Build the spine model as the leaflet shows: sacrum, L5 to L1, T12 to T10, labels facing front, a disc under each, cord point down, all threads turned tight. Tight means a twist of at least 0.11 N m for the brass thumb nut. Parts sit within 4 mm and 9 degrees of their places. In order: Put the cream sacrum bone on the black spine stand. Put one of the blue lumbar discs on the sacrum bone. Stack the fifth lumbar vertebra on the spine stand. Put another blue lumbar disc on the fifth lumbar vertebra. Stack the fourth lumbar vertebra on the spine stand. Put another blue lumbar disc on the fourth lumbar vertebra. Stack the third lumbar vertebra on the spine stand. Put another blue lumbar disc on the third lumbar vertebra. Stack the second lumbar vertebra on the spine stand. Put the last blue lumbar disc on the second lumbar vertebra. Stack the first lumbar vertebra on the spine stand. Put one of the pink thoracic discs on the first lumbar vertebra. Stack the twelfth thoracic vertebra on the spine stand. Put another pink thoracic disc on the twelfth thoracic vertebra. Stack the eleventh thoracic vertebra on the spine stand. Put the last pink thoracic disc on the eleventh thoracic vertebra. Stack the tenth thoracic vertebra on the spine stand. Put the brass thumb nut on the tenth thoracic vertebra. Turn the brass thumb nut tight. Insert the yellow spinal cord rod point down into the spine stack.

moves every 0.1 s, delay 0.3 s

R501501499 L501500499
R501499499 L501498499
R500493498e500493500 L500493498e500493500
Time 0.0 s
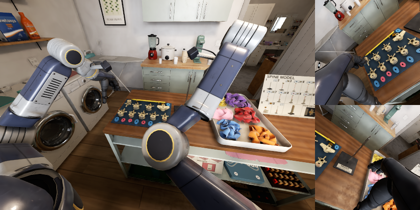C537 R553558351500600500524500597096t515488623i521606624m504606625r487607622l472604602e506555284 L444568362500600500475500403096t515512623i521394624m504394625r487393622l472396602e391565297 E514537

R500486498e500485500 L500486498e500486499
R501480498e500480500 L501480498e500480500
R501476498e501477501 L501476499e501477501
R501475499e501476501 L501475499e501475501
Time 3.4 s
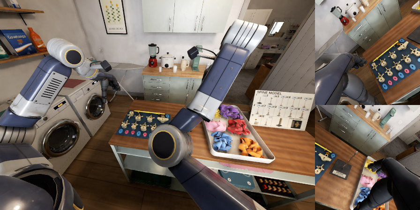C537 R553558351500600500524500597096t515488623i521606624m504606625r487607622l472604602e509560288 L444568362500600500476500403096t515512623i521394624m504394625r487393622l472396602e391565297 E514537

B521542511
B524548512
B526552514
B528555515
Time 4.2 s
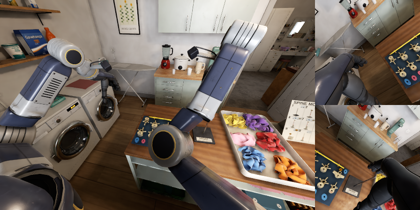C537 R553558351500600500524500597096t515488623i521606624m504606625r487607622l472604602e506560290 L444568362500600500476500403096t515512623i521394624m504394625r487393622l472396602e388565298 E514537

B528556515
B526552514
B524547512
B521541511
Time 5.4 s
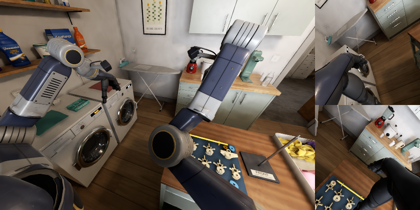C537 R553558351501600500525500597096t515488623i521606624m504606625r487607622l472604602e510560287 L445569362500600499475500403096t515512623i521394624m504394625r487393622l472396602e392565296 E514537

R498501500
hold
hold
hold
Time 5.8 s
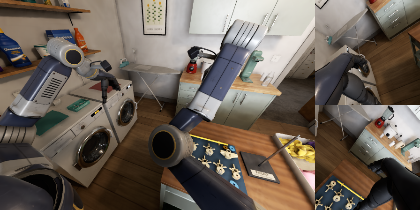C537 R553558351500600500525500597096t515488623i521606624m504606625r487607622l472604602e509560288 L444568362500600500475500403096t515512623i521394624m504394625r487393622l472396602e391565297 E514537

E498500
E483502
E455506
E421511
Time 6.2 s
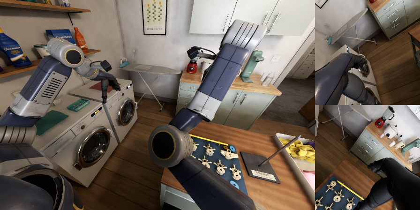C537 R553558351500600500524500597096t515488623i521606624m504606625r487607622l472604602e509560287 L444568362500600500476500403096t515512623i521394624m504394625r487393622l472396602e391565297 E514537

E391515
E371517
E366518
E376517
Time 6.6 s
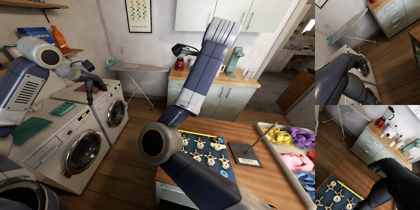C539 R533558358500600500509500600096t515488623i521606624m504606625r487607622l472604602e500560288 L424568352500600500491500400096t515512623i521394624m504394625r487393622l472396602e382565279 E505539

E400514
E434509
hold
hold
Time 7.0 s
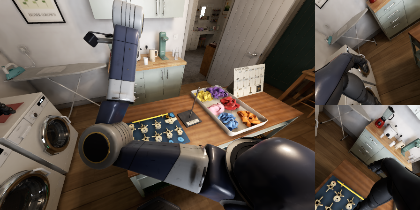C543 R460556357500600500455500589096t515488623i521606624m504606625r487607622l472604602e469558280 L371566294500600500545500411096t515512623i521394624m504394625r487393622l472396602e373563210 E473543

hold
hold
hold
hold
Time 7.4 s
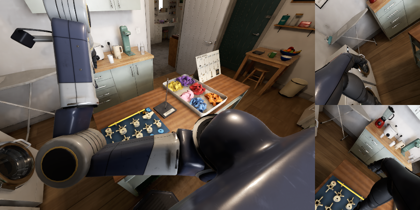C545 R433556345500600500436500577096t515488623i521606624m504606625r487607622l472604602e458557272 L360566263500600500564500423096t515512623i521394624m504394625r487393622l472396602e381563182 E460545

hold
Rm500497500
Ri498500500m500480498r500487501l500497502
Ri496500500m500453483r500460494l502476507
Ri495500500m502444459r502439468l506444494
Rm502460454r503449451l507439465
Ri498500500m502484467r502475452l504461454
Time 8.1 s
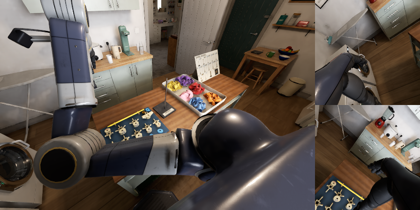C545 R432556344500600500436500577092t515488623i519606624m504583622r487590622l472598606e458557272 L360566263500600500564500423096t515512623i521394624m504394625r487393622l472396602e381563182 E460545

Rr501495473l502490464
Rm500499496l500500488
Rl501500498
R502500500m500500499l501500498
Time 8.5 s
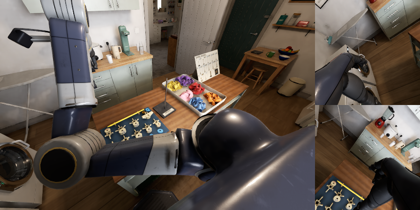C545 R432556344500600500436500577071t515488623i516604624m506544577r490540571l478538569e458557272 L360566263500600500564500423096t515512623i521394624m504394625r487393622l472396602e381563182 E460545

R502498502501500501500l500501497
R503495504503500501500l500501497
R505491506504501502500e500503507
R507487509505501503500e500504512
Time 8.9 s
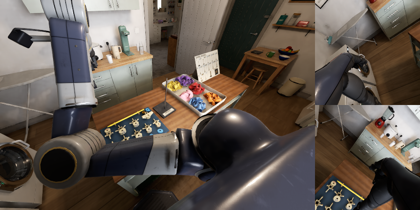C545 R432556344500600500436500577072t515488623i516605624m506543575r490540566l479538562e458557272 L360566263500600500564500423096t515512623i521394624m504394625r487393622l472396602e381563182 E460545

R508483512507501503500e500504516
R509479513509501503500e500505516
R511477513511500503500e502505518
R512474513512500503500e502505520
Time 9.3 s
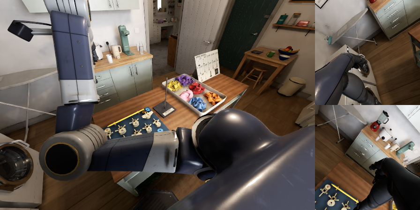C545 R434550348497600507437492577072t515488623i516605624m506544574r490540566l478539560e458558275 L360565263500600500564500423096t515512623i521394624m504394625r487393622l472396602e381562182 E460545

R512471513514500503500e503506524
R512468512516500503500e503504526
R512469509517499501500e506508528 Le500502500
R511468507518498500500e508507530
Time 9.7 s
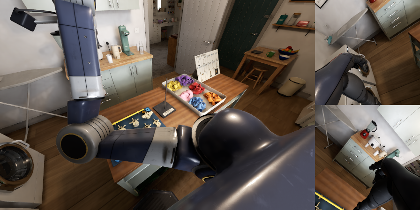C545 R437539355493597524438477575072t515488623i516605624m506544574r490540566l478539560e459560283 L360565263500600500564500423096t515512623i521394624m504394625r487393622l472396602e381563182 E460545

R510469504519498498500e510507532
R508471501520497496500e512508532
R505474498521496494500e515508534
R502478495521496492500e517507534
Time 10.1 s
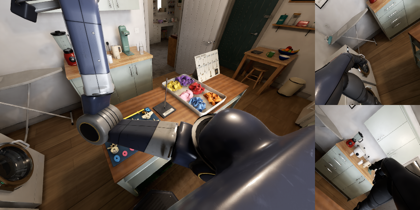C545 R442524359492587549437458565072t515488623i516605624m506544574r490540566l478539560e461562295 L360565263500600500564500423096t515512623i521394624m504394625r487393622l472396602e381563182 E460545

R498485493520495489500e520507535
R494492492520494485500e523507535
R490501492519494483500e525507533
R488511493518493480500e528507532
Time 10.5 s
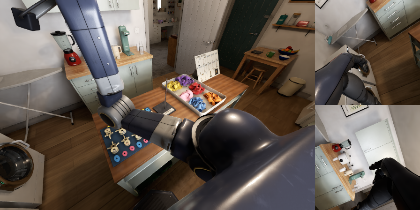C545 R442512359498565576426448543072t515488623i516605624m506544574r490540566l478539560e470566313 L360565263500600500564500423096t515512623i521394624m504394625r487393622l472396602e381563182 E460545

R488520498515492479500e534507534
R496525511509490485500e543508537
R507522522502489495500e546510534
R516518526498488501500e550511530
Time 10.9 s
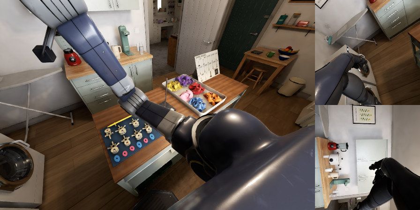C545 R437515357506542591410464522072t515488623i516605624m506544574r490540566l478539560e482570328 L360566263500600500564500423096t515512623i521394624m504394625r487393622l472396602e381563182 E460545

R520516522496488503500e553510526
R522517517494488504500e554510521
R525517513493489505500e556510516
R528517510491490506500e556510511
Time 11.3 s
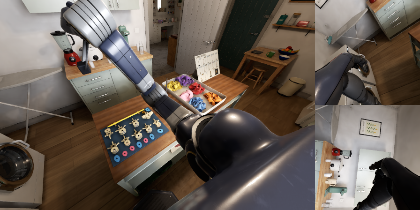C545 R441524366492541591406467507072t515488623i516606624m506544574r490540566l478539560e504574341 L360566263500600500564500423096t515512623i521394624m504394625r487393622l472396602e381563181 E460545

R530515506490491507500e555509506
R530514502490492507500e552508501
R530512497489492508500e551509497
R530511494489492508500e549509493
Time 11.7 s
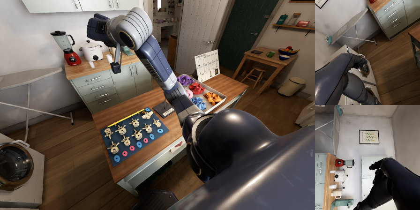C545 R452531371475550583409460497072t515488623i516606624m506544574r490540566l478539560e528578346 L360565263500600500564500423096t515512623i521394624m504394625r487393622l472396602e381563182 E460545

R529521497486495506500e546511489
R527550509477502501500e541519484
R526582519469508495500e534528479
R526596519466510491500e527530477
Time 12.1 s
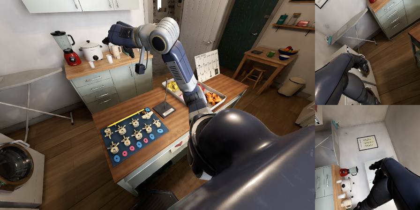C545 R464538369462560570414449496072t515488623i516606624m506544574r490540566l478539560e550583343 L359566263500600500564500423096t515512623i521394624m504394625r487393622l472396602e381563182 E460545

R526592510467511491500e522528477
R525583500470510492500e517524478
R523573493473509493500e514521479
R520563489476508494500e511518481
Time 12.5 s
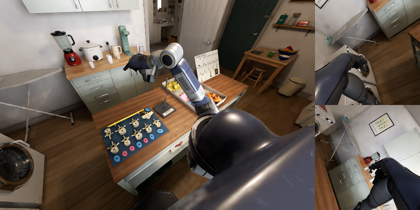C545 R475577375476590538412464530072t515488623i516606624m506544574r490540566l478539560e562595333 L359566263500600500564500423096t515512623i521394624m504394625r487393622l472396602e381563181 E460545

R516553487479507496500e508516483
R513543486482506497500e506513485
R511535487486505497500e505510487
R508526488489504497500e503507491
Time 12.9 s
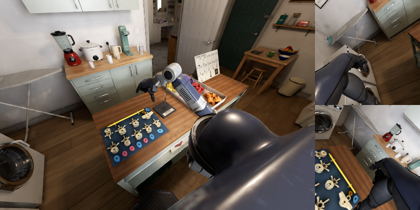C545 R483603371486599508414484549072t515488623i516606624m506544574r490540566l478539560e566602326 L359565263500600500564500423096t515512623i521394624m504394625r487393622l472396602e381563182 E460545

R505518491492503498500e502505494
R503511494496501499500
hold
R501501499500500500500
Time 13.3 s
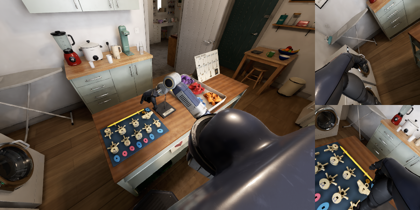C545 R487617364490599487418499557072t515488623i516606624m506544574r490540566l478539560e569608319 L359565263500600500564500423096t515512623i521394624m504394625r487393622l472396602e381563182 E460545

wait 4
R501501499
hold
hold
R499508504499502501500t500502501i500498501
R498516511498505502500t500510501i500490501
R495527520497509503500t500512501i500489501
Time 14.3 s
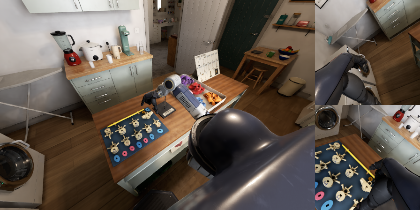C545 R488619364490599486418500557072t515488623i516606624m506544574r490540566l478539560e569609318 L359566263500600500564500423096t515512623i521394624m504394625r487393622l472396602e381563182 E460545

R493535528496512504500t500513501i500487501
R492540531496514504500i499494500e488510496
R493541531496514504500i499495500e488509498
R494542529496513504500t500502498e487509498
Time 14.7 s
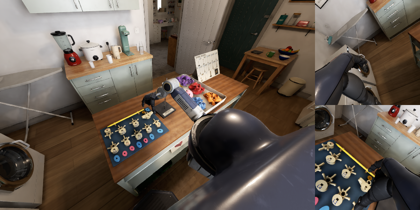C545 R485629372484597483426500567055t515499625i516594625m506544574r490540566l478539560e565613317 L359565263500600500564500423096t515512623i521394624m504394625r487393622l472396602e381563182 E460545

R494541525497512504500t500504500i501489500m500500499r500500499l500500499e486509498
R496533516499508503500t500501500i501499500m501500500r500500499l501500500e490507497
R499524507500504501500i500502500m501500500r500500501
R501513502t500499500m500500501r500500501
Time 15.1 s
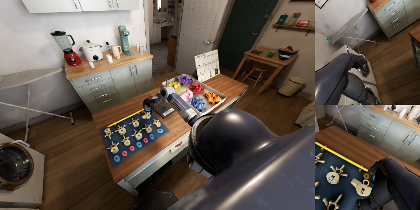C545 R482647384475595480440501580045t515505625i515587625m506544574r490540566l478539559e560616316 L359566263500600500564500423096t515512623i521394624m504394625r487393622l472396602e381563182 E460545

Rm499500500
hold
R500500500
R500501500
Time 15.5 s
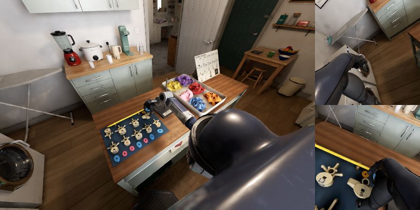C545 R481653386474595481442501582046t515505625i515588625m507544574r490540566l479539560e558618315 L359566263500600500564500423096t515512623i521394624m504394625r487393622l472396602e381563182 E460545

R500506500
R500512500
R500516500
R500517500
R500513499
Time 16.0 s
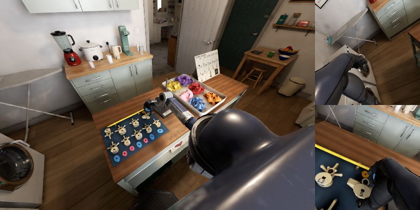C545 R481654387474595481442500582046t515505625i515589625m506544574r490540566l479539560e558618315 L359566263500600500564500423096t515512623i521394624m504394625r487393622l472396602e381563182 E460545

R501509499
hold
hold
Rt500502500i500496500
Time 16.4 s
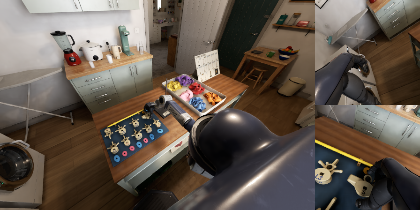C545 R481661387474595481442501582046t515505625i515589625m506544574r490540566l479539560e557620314 L359566263500600500564500423096t515512623i521394624m504394625r487393622l472396602e381563182 E460545

Rt500510500i500489500
hold
Rt500509500i500495500
Rt500500499i501497500
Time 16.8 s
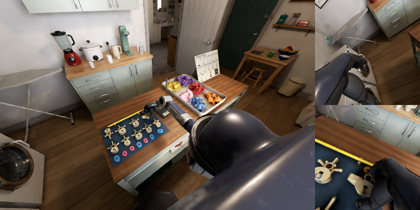C545 R481662387474595481442500582042t515508625i515584625m506544574r490540566l479539560e556620313 L359566263500600500564500423096t515512623i521394624m504394625r487393622l472396602e381563182 E460545

Rt500508499i501488499m500500498r500500498l500500498
Rt501517498i502479497m501500497r500500497l500500497
Rt501521497i502478496
Rt502525496i502476495m500500497r500500497l501500497
